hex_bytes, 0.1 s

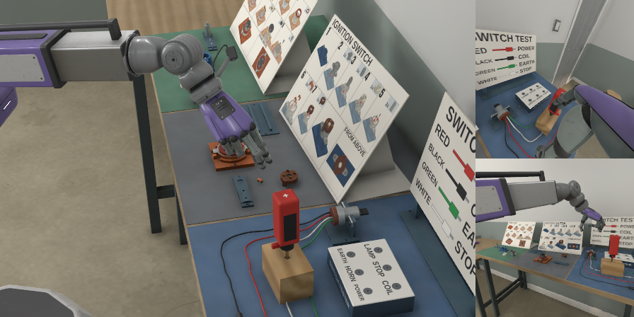R 0 894 1272, 30 94 17, 50 0 -87, 79, tips 15 0 122, 23 94 122, 7 94 123, -8 32 78, -18 32 70. Base. Camera 1153, -2 58 81, 100 3 0

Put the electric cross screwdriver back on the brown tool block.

done
